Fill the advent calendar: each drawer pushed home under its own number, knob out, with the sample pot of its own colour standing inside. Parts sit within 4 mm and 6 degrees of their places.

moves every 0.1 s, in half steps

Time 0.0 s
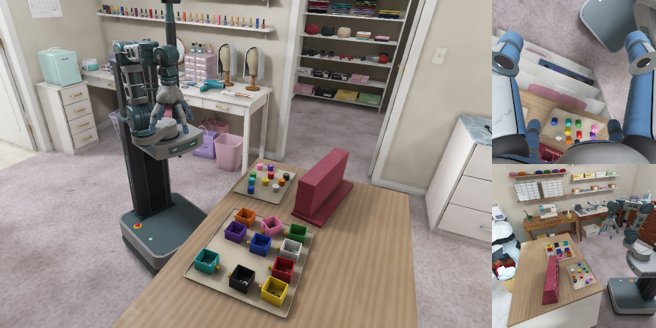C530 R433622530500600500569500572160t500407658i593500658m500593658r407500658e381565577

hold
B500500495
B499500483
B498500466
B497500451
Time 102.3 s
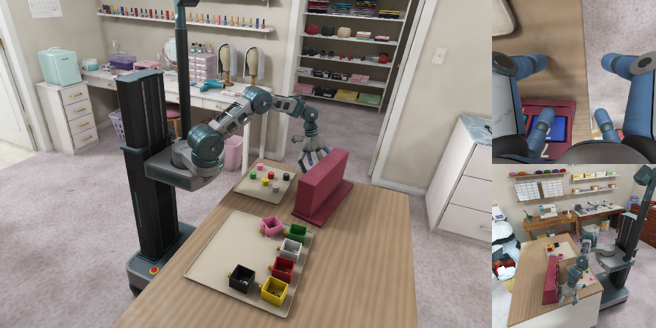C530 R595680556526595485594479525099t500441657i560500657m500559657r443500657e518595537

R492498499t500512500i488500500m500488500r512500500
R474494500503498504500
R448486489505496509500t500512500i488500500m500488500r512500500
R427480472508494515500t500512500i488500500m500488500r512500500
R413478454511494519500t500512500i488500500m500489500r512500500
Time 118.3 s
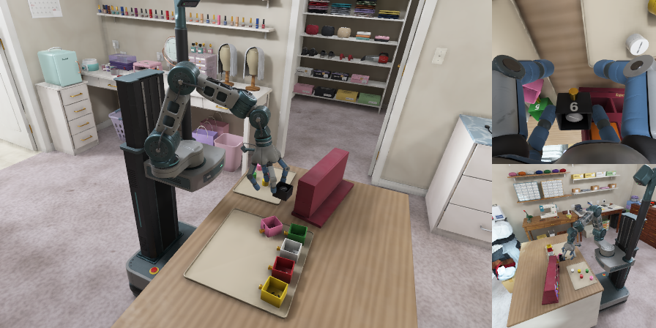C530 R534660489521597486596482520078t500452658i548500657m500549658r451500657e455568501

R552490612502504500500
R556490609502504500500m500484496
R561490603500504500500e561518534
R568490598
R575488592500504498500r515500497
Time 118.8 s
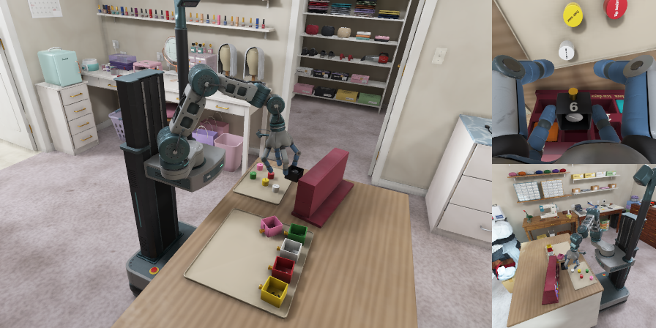C530 R549657517520597486597483516078t500452658i548500657m500549658r451500657e471572510

R583488585500504498500
R586486579500504500500
R585486573500504500500
R570490557r516500497
R546494538
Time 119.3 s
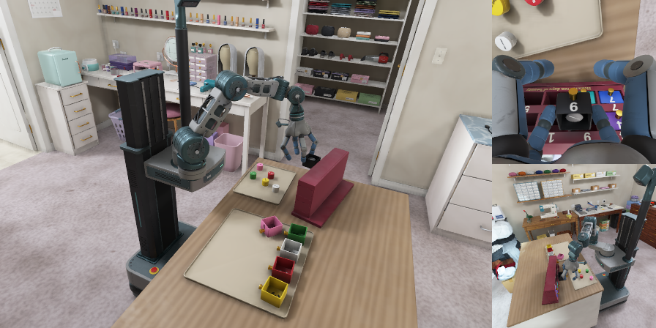C530 R570654537519597485598483513078t500452658i548500657m500549658r451500657e494578521

R523494517
hold
hold
hold
Rr517500497
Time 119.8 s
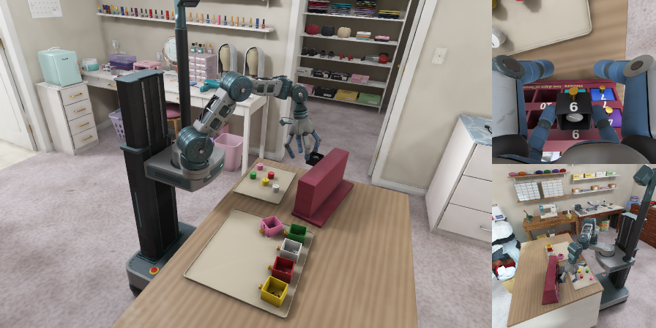C530 R573654539519597485598483513078t500452658i548500657m500549658r451500657e497579523

R500500500
R500502500500502498500
R502504500499502496500
R504508497497500494500m500484496r517500497
R506514497495500493500
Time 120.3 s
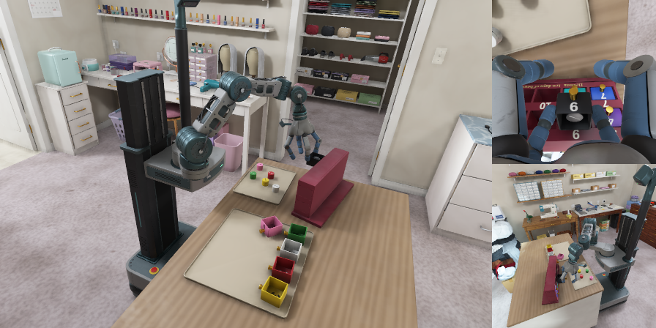C530 R574655539522596484597480513078t500452658i548500657m500549657r451500658e496579523

R507518495493500491500
R507514495
R507508495497500496500
R507506495r518500496
R507506493500500500500
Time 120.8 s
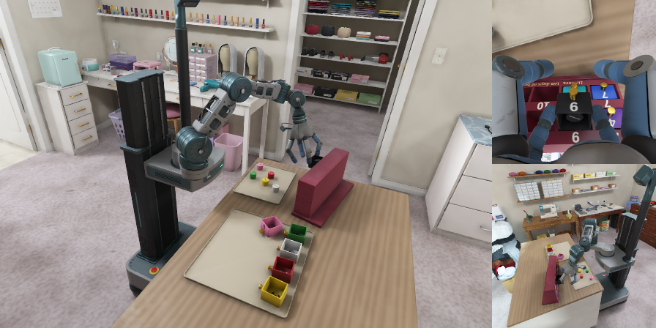C530 R576658538526595481596476513078t500452658i548500657m500549657r451500658e496580524

R507500493503500504500m500483496
R511494490505500505500e513510494
R515490490507500507500
R516490488505500507500
R520494485503500504500
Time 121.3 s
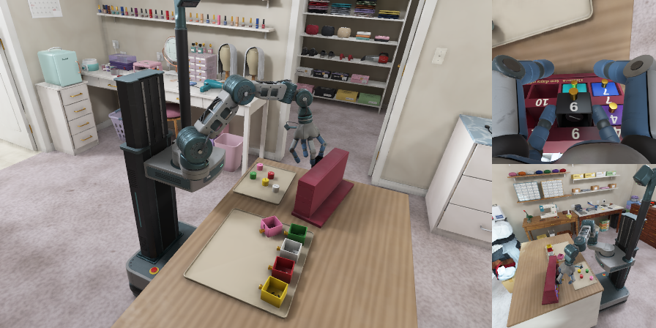C530 R579657535521597484597481512078t500452658i548500657m500549657r451500658e500582522

R522500485
R516500486
R509500493r519500496
R504500497500500500500
hold
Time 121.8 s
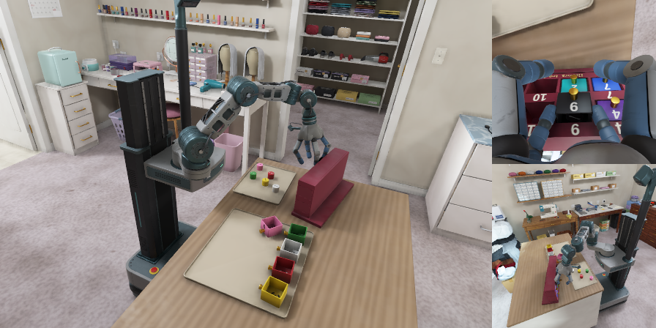C530 R583657533520597485598481512078t500452658i548500657m500549657r451500658e503583522

hold
Rt500499500i502500501m500483497r518500496
Rt500491500i510500500m500492498r509500497
Rm500494499r507500498
Rm500496499r505500498
Rt500497500m500496499r504500498
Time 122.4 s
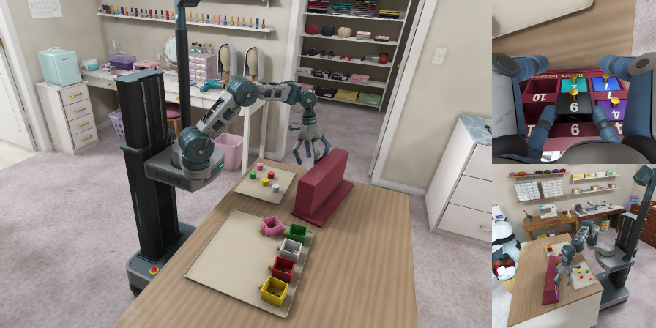C530 R583657533520597485597481512088t500443658i557500657m500550657r450500657e503583522

Rm500498499r503500499
Rm500499499r501500499
Rm500500499r500500499
Rm500501500r499500500
Rm500502500r498500500
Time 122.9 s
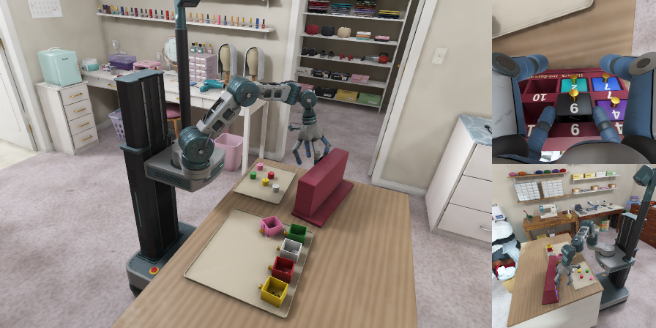C530 R583657533520597485597481512090t500443658i557500657m500552657r449500656e503583522

Rm500502500r497500501
Rm500503500r496500501
Rm500504500r495500501
Rm500504501
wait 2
Rt500507500i493500500m500492500r507500500
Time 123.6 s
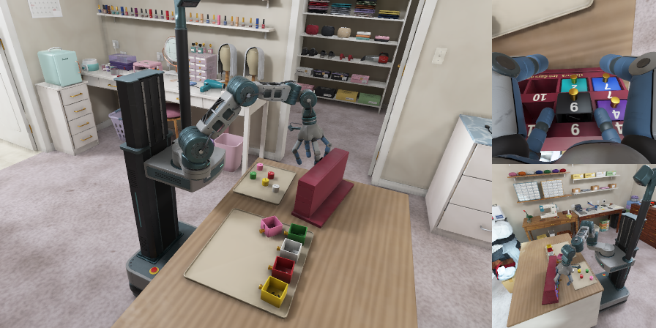C530 R582657533521597485597481512096t500443658i557500657m500558658r443500657e503583522

Rt500502500i497500500m500497500r503500500
Rt500506499i490500499m500491499r510500499
Rt500505500i495500500m500495500r505500500
Ri495500500m500495500r505500500
Rt500505500i496500500m500501500r499500500
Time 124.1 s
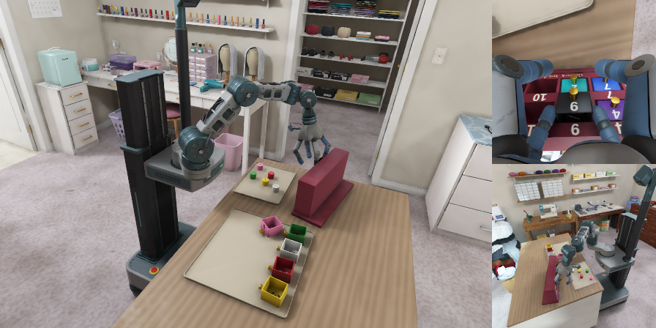C530 R582657533521597485597481512081t500451658i549500657m500551658r449500657e503583522

Rt500502499i495500499m500494499r506500499
Rt500506498i489500498m500486497r513500497
Rt500510497i483500496m500479495r521500495
Rt500509498r520500496
Rt500505499i491500498m500482496r518500496
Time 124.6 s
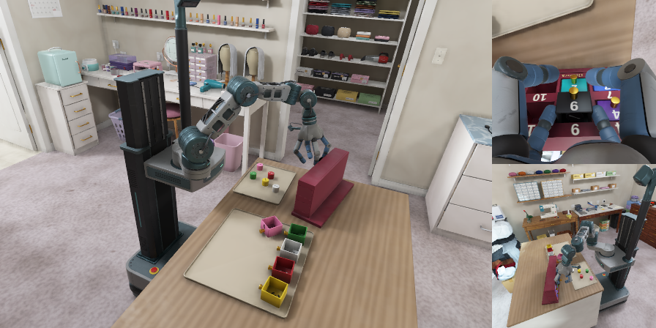C530 R583657533520597485597481512069t500462655i532500654m500549657r452500657e503583522

Rt500493503i512500504m500497501r503500501
Ri515500504m500496501
Rt500493502m500495501
Rm500493500r505500500
Rm500492499r506500500
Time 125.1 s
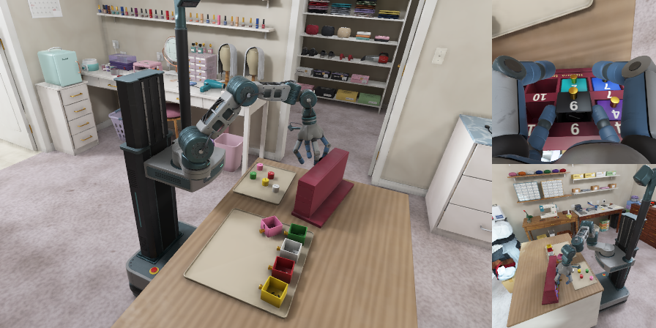C530 R582657533521597485597481512077t500454657i546500657m500550658r450500658e503583522

R498500500t500498500i503500500m500495499r505500499
R491500505m500495499
R482500513m500494499r506500499
R478498515
R478498515m500494498
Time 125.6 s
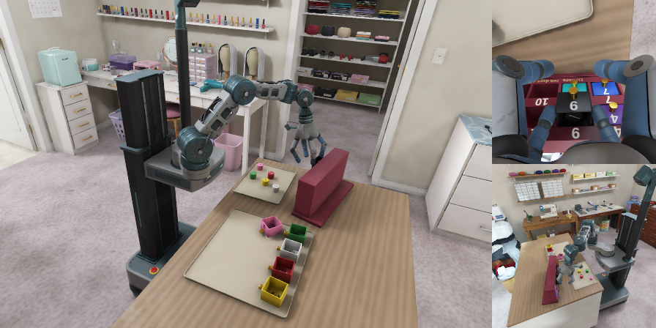C530 R579657535521597485597481512079t500452657i548500657m500550658r450500658e500582522

R478498515m500493498r507500499
R478496517
R480490515r508500498
R484488512
R489490508500500498500m500493499r508500498
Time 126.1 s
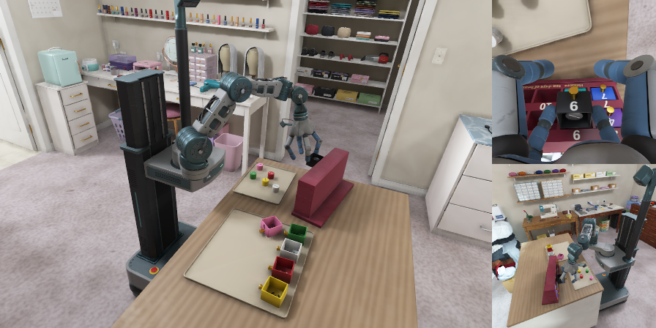C530 R574655539521597485597481512079t500452657i548500657m500550657r450500658e497580523

R493494505
R496496503m500492498r508500498
hold
Rm500491499r509500499
Rm500491499
hold
R502504498498500498500m500490499
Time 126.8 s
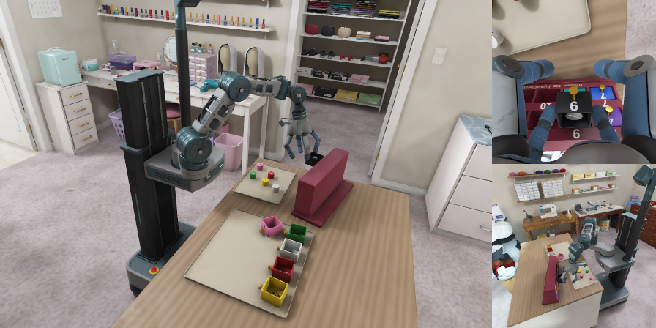C530 R573654539522596485597480512079t500452657i548500657m500550657r451500657e495579523

R504508497493500495500
R506514497491498491500r510500498
R507516495488498489500m500490498
R509514493493498491500
R509510495495500495500m500489498
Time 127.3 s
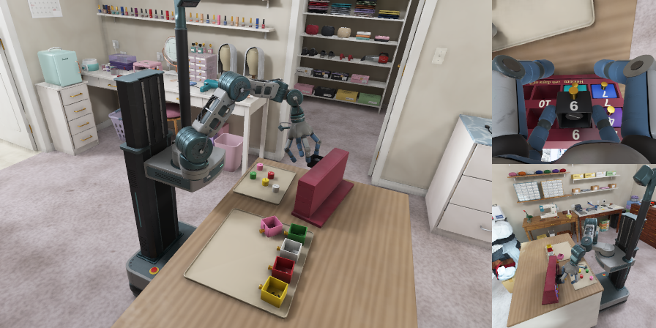C530 R575657538527594478596475514078t500452657i548500657m500550658r451500657e495580525

R507506495
R505504495500500500500r511500498
R507500493502500502500
R511496490505500505500
R515492490505500507500m500488498
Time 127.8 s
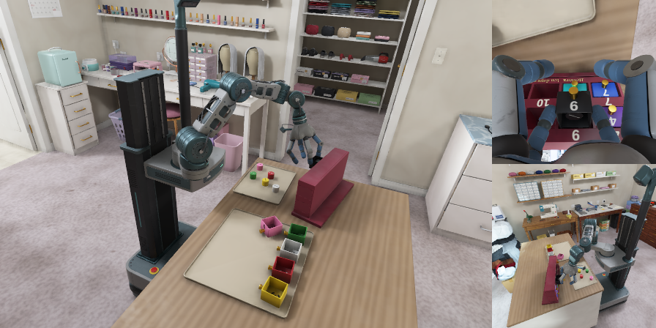C530 R577658536527594479596476514078t500452657i548500657m500549658r451500657e497581524

R516492488505500507500
R518494485r512500498
R522498483502500502500
R518500487
R511500490
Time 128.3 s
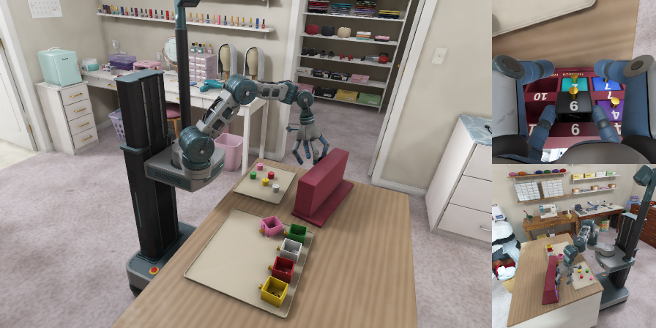C530 R582657533523595482597479514078t500452657i548500657m500549658r451500657e502582523

R505500495m500487497
hold
R500500500r513500498
hold
hold
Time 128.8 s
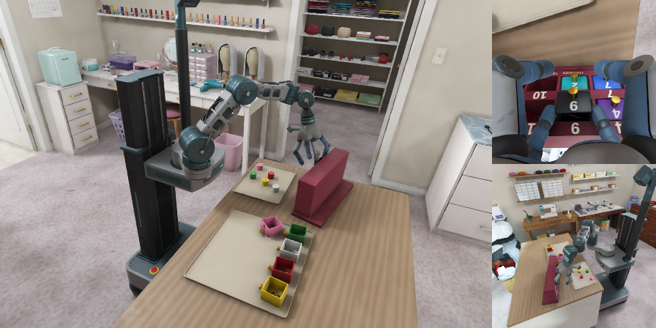C530 R583657532524595482597479514078t500452657i548500657m500549657r450500658e502582522

hold
Rt500492500i507500500m500495499r506500499
Rt500490500i509500500m500498499r503500499
Rm500500499r501500499
Ri505500500m500500499r500500499
Rm500501500r499500500
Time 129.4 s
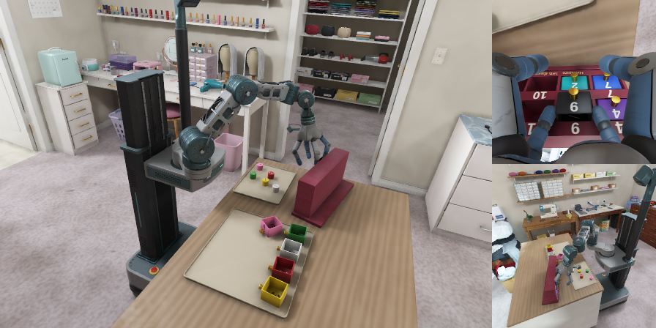C530 R583657532524595482597479514090t500442657i557500657m500551657r449500657e502582523

Rm500502500r498500500
Rm500503500r497500500
Rm500503500r496500500
Rm500504500r496500500
Rr496500500
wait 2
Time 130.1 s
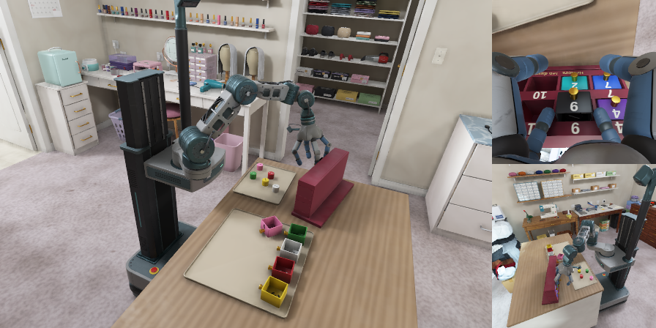C530 R583657532524595482597479514095t500442657i557500657m500556657r443500657e502582523

Rt500507500i493500500m500495500r508500500
Rt500511500i489500500m500494500r511500500
Rt500502500i497500500m500497500r503500500
Rt500505499i491500499m500489499r508500499
Rt500507498i486500497m500483497r514500497
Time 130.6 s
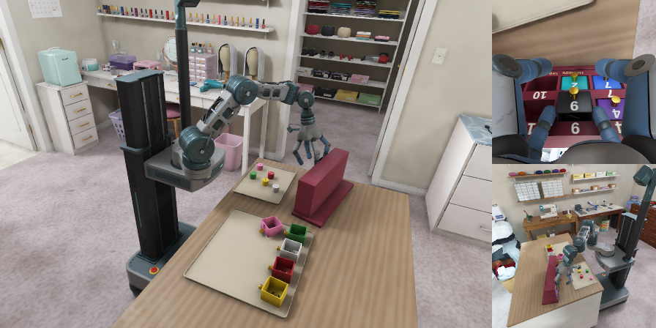C530 R583657532524595482597479514082t500450657i549500657m500551657r450500657e502582523

Rt500512498i482500496m500479496r519500496
hold
Rt500504499i493500498
Rt500495502i511500503m500497501r503500501
Rm500496501r504500501
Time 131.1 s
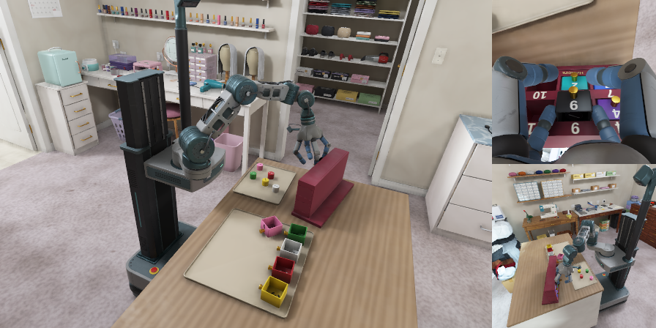C530 R583657532524595482597479514073t500457656i538500655m500550657r450500658e502582522

hold
Rm500494500r506500499
Rt500499500m500493500r507500499
Rt500498500i503500500m500494499r506500499
R496502503t500497500
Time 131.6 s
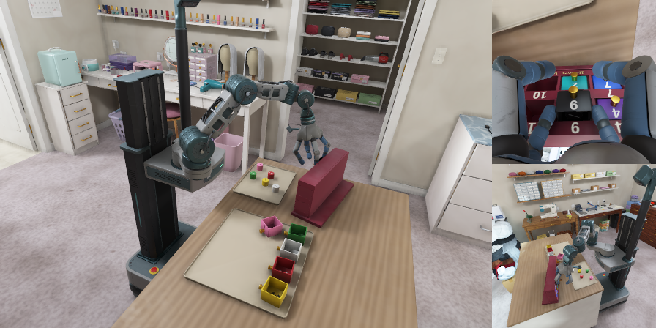C530 R583657532524595481597478514077t500453657i547500657m500550658r450500658e502582523

R489500508t500498500r506500499e492506503
R482498513
R478498517r507500499
R478498517m500493498
R478498517r507500498
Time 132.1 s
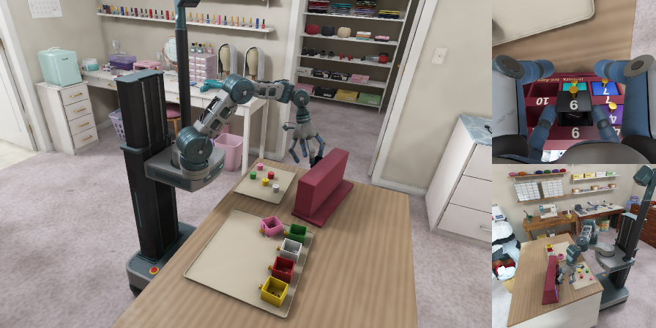C530 R578657536524595482597478514079t500452657i548500657m500550658r450500658e499582523

R478494515r508500498
R480490515m500492499
R486488512498500500500
R489492510
R495496505m500491499r508500499
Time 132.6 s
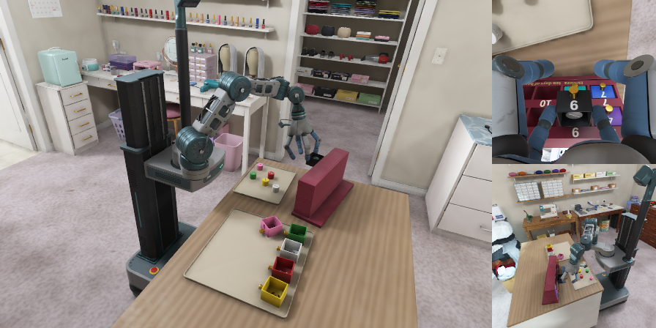C530 R574655539524595481597479514079t500452657i548500657m500550658r451500657e496580524

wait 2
Rm500490498r509500498
hold
R500500500500500498500
R500502500499500496500
R502506498497500492500m500490498r510500498
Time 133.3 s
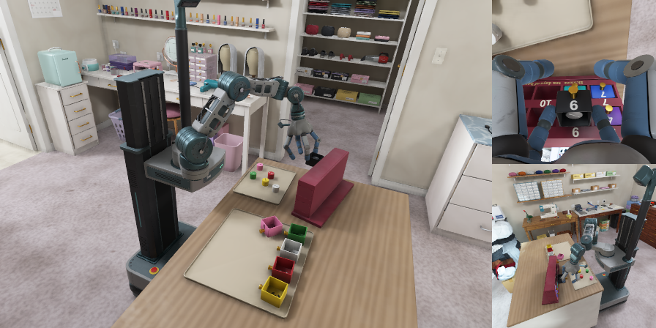C530 R574655539525595480596477514078t500452657i548500657m500549658r450500657e495580524

R505512495495500491500
R507514493492500489500m500489498
R507512493
R507508495497500496500r511500498
R507506495
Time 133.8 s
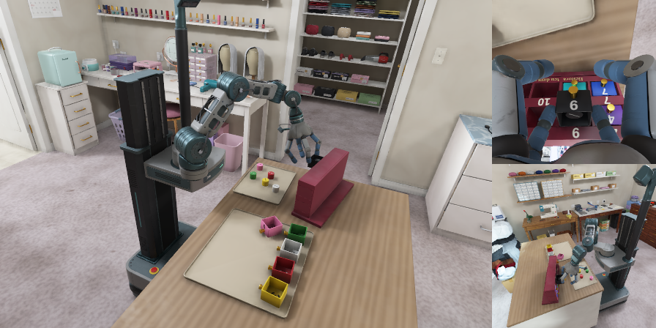C530 R576658537531592477595472515078t500452657i548500657m500549657r451500657e494580525

R507504495
R509500493503500504500
R511494492505500505500m500488498
R514490488507500507500r512500498
R516490488505500505500r512500499
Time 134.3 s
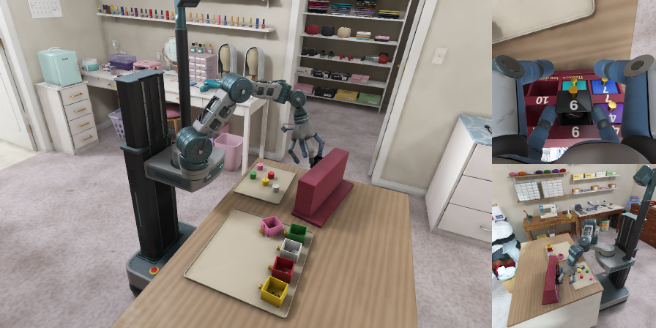C530 R578657536528594479596475514078t500452657i548500657m500549658r451500657e497581524

R520496485503500504500
R520500485
R516500486
R511500490m500487498r513500498
hold
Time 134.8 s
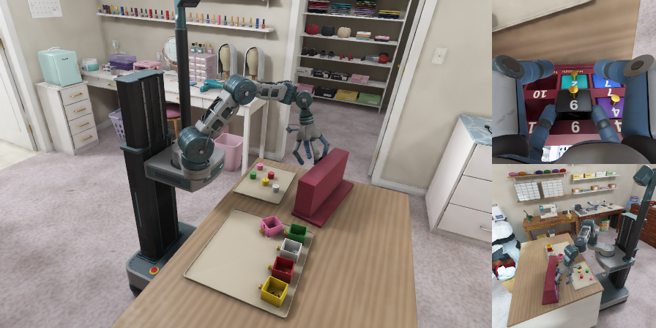C530 R583657532526594480596476514078t500452657i548500657m500549658r451500658e501582523

hold
Rr513500497
hold
Rt500499500i501500500m500488498r512500497
Rt500491500i510500500m500496499r503500498
Rm500498499r501500498
